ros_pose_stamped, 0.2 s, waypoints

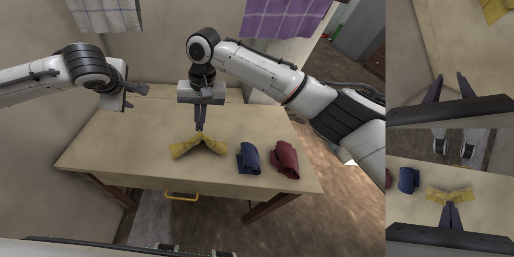R 487 18 910, 0 0 -100, -1 100 0, 2. L 546 272 969, 63 20 -75, -77 1 -64, 44. Base. Head 6 49. Camera 148 8 1286, 66 7 -75, 10 -100 0
right_pose: {position: {x: 0.4874, y: 0.0179, z: 0.9096}, orientation: {x: 0.006, y: -1.000, z: 0.000, w: 0.000}}
right_gripper: {position: 0.0019}
left_pose: {position: {x: 0.5459, y: 0.2718, z: 0.9694}, orientation: {x: -0.683, y: 0.639, z: -0.172, w: 0.309}}
left_gripper: {position: 0.0442}
base: {forward: 0.0000, left: 0.0000, turn_left: 0.000}
head: {pan: 0.099, tilt: 0.850}

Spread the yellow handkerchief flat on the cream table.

right_pose: {position: {x: 0.4875, y: 0.0178, z: 0.9256}, orientation: {x: 0.006, y: -1.000, z: -0.001, w: 0.001}}
right_gripper: {position: 0.0000}
left_pose: {position: {x: 0.5458, y: 0.2719, z: 0.9692}, orientation: {x: -0.683, y: 0.639, z: -0.172, w: 0.309}}
base: {forward: 0.0001, left: 0.0000, turn_left: 0.000}
